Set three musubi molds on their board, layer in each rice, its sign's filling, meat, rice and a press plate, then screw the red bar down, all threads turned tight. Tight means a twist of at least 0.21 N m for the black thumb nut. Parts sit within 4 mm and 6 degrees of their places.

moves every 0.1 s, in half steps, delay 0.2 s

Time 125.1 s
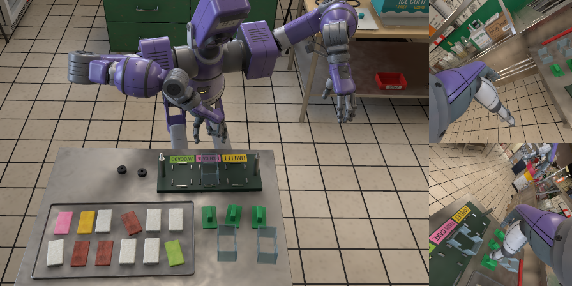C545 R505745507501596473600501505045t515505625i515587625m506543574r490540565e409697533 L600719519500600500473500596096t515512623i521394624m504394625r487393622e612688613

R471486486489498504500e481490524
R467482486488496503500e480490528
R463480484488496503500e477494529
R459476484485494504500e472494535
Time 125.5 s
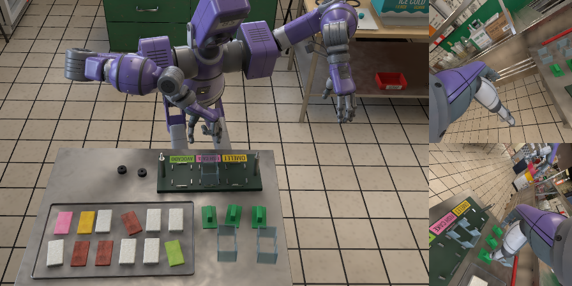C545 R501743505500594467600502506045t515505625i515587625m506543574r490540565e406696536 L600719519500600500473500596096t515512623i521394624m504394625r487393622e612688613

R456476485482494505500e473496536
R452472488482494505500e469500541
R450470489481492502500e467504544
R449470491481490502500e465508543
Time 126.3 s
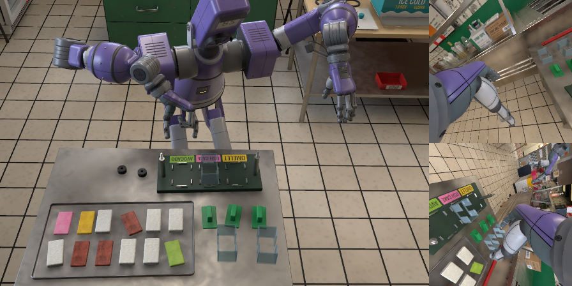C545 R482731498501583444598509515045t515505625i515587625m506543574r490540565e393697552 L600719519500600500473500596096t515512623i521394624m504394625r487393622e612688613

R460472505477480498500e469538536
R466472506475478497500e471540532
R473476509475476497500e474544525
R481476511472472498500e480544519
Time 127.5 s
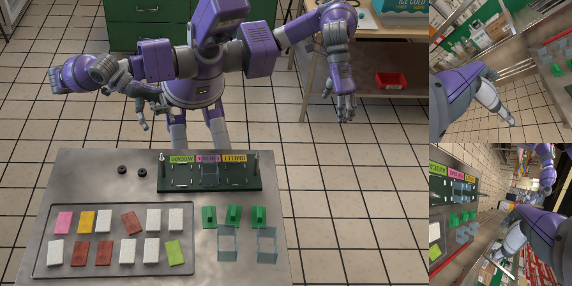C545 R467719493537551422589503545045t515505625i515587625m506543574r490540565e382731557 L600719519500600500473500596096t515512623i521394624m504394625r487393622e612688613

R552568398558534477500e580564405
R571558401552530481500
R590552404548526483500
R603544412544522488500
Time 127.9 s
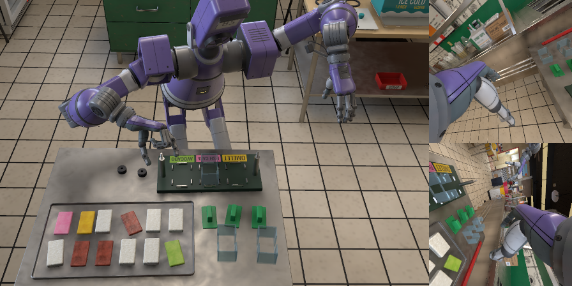C545 R472734472532573439595473517045t515505625i515587625m506543574r490540565e395748538 L600719519500600500473500596096t515512623i521394624m504394625r487393622e612688613

R613538424539520493500
R625536436536518500500
R628532451532518507500e613472442
R627526464525518512500e610460452
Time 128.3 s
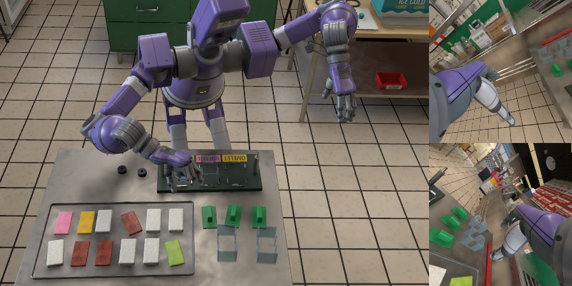C545 R492744455531587461593464492045t515505625i515587625m506543574r490540565e417751520 L600719519500600500473500596096t515512623i521394624m504394625r487393622e612688613

R620518474520518514500e607456463
R610512480514518518500e606454474
R597508488510518520500e599450484
R588504492506520521500e593450492
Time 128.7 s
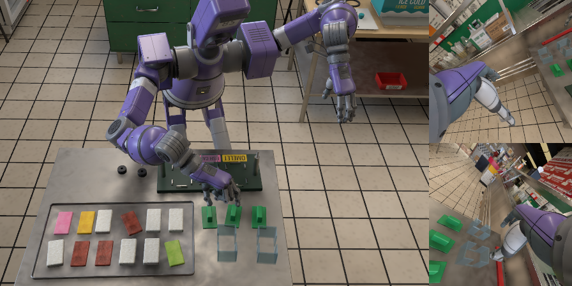C545 R518750448520595476593474476045t515505625i515587625m506543574r490540565e440744510 L600719519500600500473500596096t515512623i521394624m504394625r487393622e612688613

R578498496502520519500e585452499
R564492496497520516500e576458504
R556488499494518517500e569456509
R547488500492516516500
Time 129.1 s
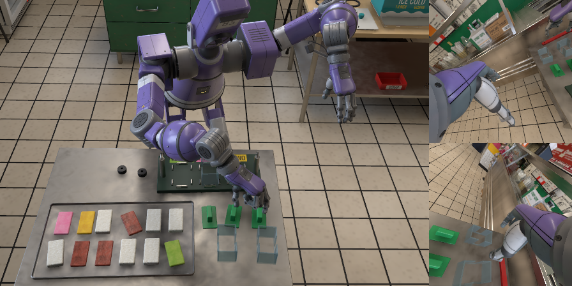C545 R536751446503598480592489463045t515505625i515587625m506543574r490540565e460734508 L600719519500600500473500596096t515512623i521394624m504394625r487393622e612688613

R538486501491516513500
R530484499492514512500
R525484499491512509500
R520486501492510507500
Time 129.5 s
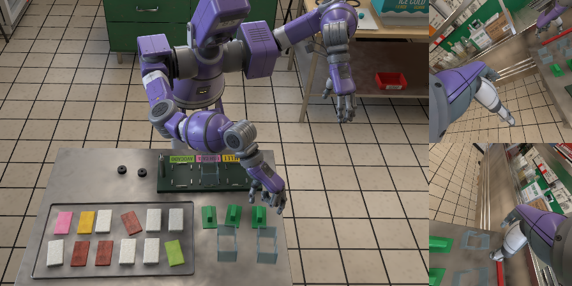C545 R546749446490596476588498452045t515505625i515587625m506543574r490540565e473726510 L600719519500600500473500596096t515512623i521394624m504394625r487393622e612688613

R513488500493506505500
R507492499496504503500
hold
hold
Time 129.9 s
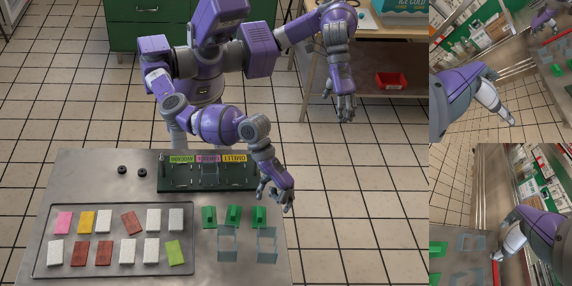C545 R550745446482594472584500446045t515505625i515587625m506543574r490540565e480722513 L600719519500600500473500596096t515512623i521394624m504394625r487393622e612688613

hold
R500508500500496500500
R500518500500492500500
R497534501500484500500
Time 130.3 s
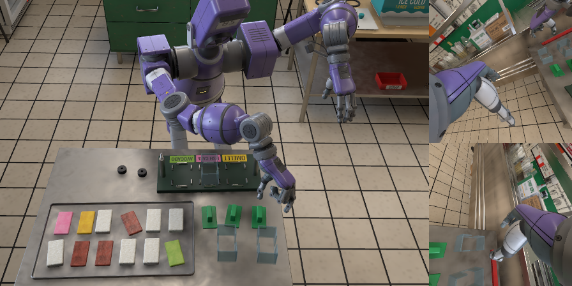C545 R550745446482594471584500446045t515505625i515587625m506543574r490540565e481722513 L600719519500600500473500596096t515512623i521394624m504394625r487393622e612688613

R497548501500476500500e475530488
R497560501500470500500e472538489
R498568499500466500500e478544491
R500572500500464500500e480546495
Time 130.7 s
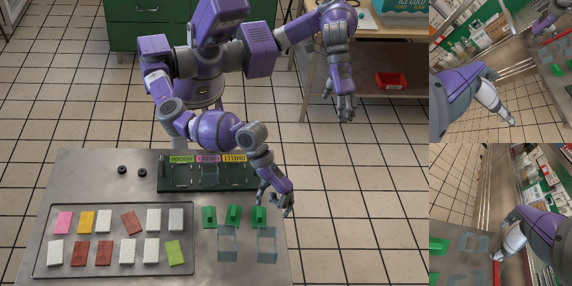C545 R550753446485594469590500457045t515505625i515587625m506543574r490540565e477726511 L600719519500600500473500596096t515512623i521394624m504394625r487393622e612688613

R500570500500464500500
R497564501500468500500
R497556501500472500500
R498540499500480500500
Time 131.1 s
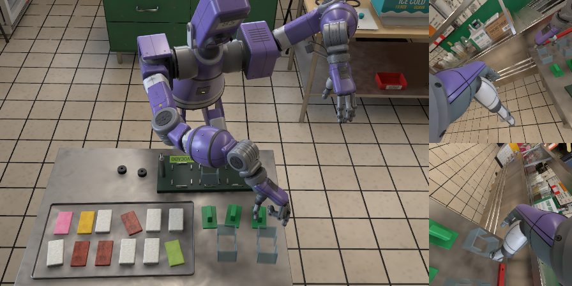C545 R550767446493594466598500481045t515505625i515587625m506543574r490540565e474735510 L600719519500600500473500596096t515512623i521394624m504394625r487393622e612688613

R500528500500486500500
hold
hold
hold
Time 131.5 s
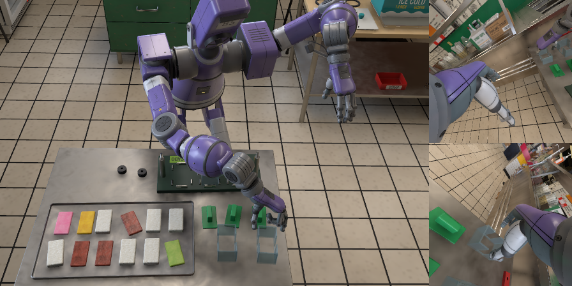C545 R550775446498594465600500494045t515505625i515587625m506543574r490540565e473740510 L600719519500600500473500596096t515512623i521394624m504394625r487393622e612688613

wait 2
R500510500
R499520502t500502500i500498500
R499532502t500504500i500495500
R500536500
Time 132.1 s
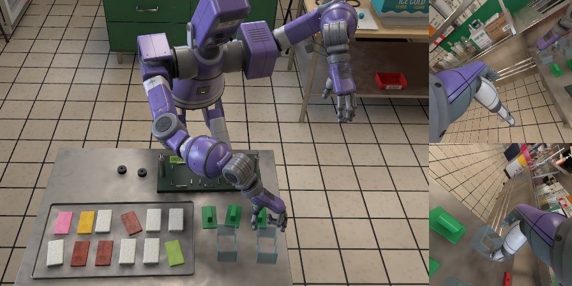C545 R550776446498594466600500494045t515505625i515587625m506543574r490540565e473741510 L600719519500600500473500596096t515512623i521394624m504394625r487393622e612688613

R500536500t500503500i500495500
R502526501t500503500i500495500
R500514500t500503500i500495500
Rt500503500i500495500
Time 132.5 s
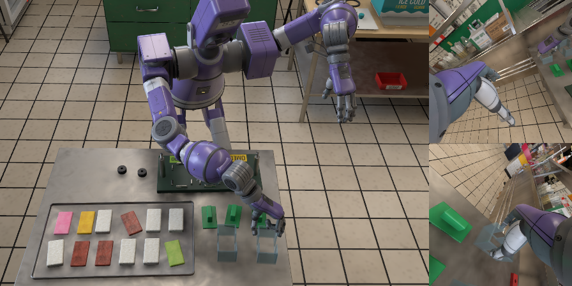C545 R550783446498594466600500494038t515509625i515582625m506543574r490540565e473744511 L600719519500600500473500596096t515512623i521394624m504394625r487393622e612688613

Ri501497500
Rt501508499i501491499m500500498r500501498
Rt502514499i502486498m500500497r500500497
Rm500500497r500500497
R500500500t501516499i501485498m500500497r500500497
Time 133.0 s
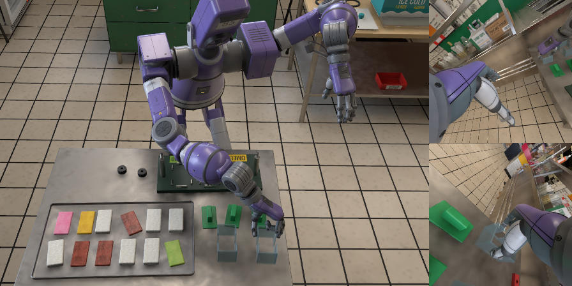C545 R550784446498594465600500494036t514511624i515579625m506543574r490540565e473745511 L600719519500600500473500596096t515512623i521394624m504394625r487393622e612688613

R500498500t501516498i501485498m500500497r500500497
R500490500m500500497
R502480501m500500497r500501497
R497464514500498500500
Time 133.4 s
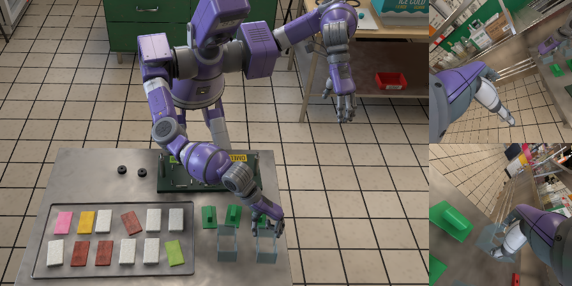C545 R550784446498594466600500494034t515512624i515578625m506543569r490540561e473745511 L600719519500600500473500596096t515512623i521394624m504394625r487393622e612688613

R491446536m500500497r500501497
R482442560500498500500e437488487
R475452583500496500500m500500497r500501498
R469464600500496500500
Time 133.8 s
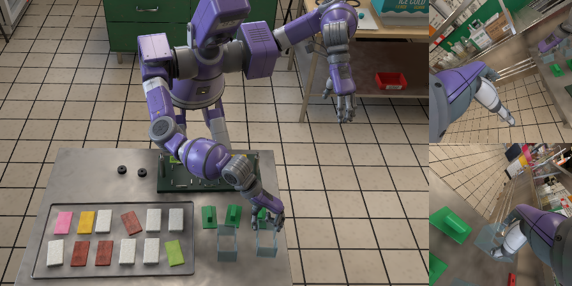C545 R549777450498594466600500495034t515512624i515579625m506543566r490541558e469744510 L600719519500600500473500596096t515512623i521394624m504394625r487393622e612688613

R467468609500496500500m500501498r500502499
R469466609500494500500
R470468608e448494501
R469468609502496501500e454488502
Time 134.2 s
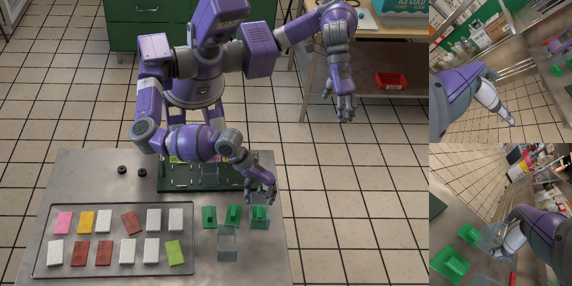C545 R543768469499593464600500497034t515512624i515579625m506544563r490543556e454744508 L600719519500600500473500596096t515512623i521394624m504394625r487393622e612688613

R467466609502496501500e461486503
R470464608500494500500e470486503
R469466609500494500500e477484502
R470482608e479488501
